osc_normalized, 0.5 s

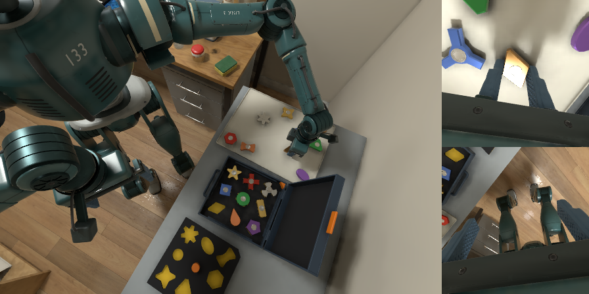R 352 9 293, 0 0 -100, 0 -100 0, 110. L 405 529 22, 0 0 -100, 60 -80 0, 32. Base. Camera 517 155 731, -32 18 -93, 47 88 1

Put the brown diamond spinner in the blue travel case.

[0.000, 0.000, 0.000, 0.000, 0.000, 0.000, -1.00, 0.064, -0.439, 0.285, 0.001, 0.005, 0.032, 1.00, 0.000, 0.000, 0.000]
